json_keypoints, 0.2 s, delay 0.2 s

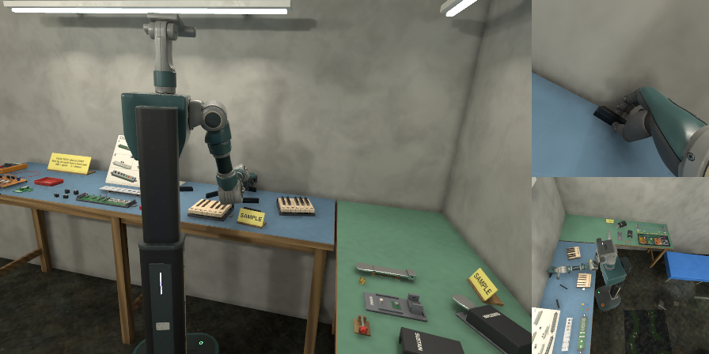R 618 -351 23, 36 -18 -92, 81 -42 40, 10, tips 15 35 124, 24 60 125, 7 60 125, -10 40 64, -21 39 57. Base. Camera -1089 -217 590, 95 -13 -28, -12 -99 5
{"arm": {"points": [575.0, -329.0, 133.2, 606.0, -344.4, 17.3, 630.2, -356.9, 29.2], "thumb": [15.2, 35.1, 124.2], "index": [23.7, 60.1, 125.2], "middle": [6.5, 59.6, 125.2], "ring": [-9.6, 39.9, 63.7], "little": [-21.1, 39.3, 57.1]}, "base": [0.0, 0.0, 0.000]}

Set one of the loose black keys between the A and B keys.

{"arm": {"points": [586.1, -334.2, 142.6, 599.7, -341.1, 23.1, 617.1, -350.0, 27.3], "thumb": [16.1, 41.4, 122.5], "index": [22.7, 56.8, 124.1], "middle": [6.3, 56.8, 124.0], "ring": [-9.6, 39.9, 60.7], "little": [-20.1, 40.2, 54.7]}, "base": [0.2, -0.1, 0.000]}
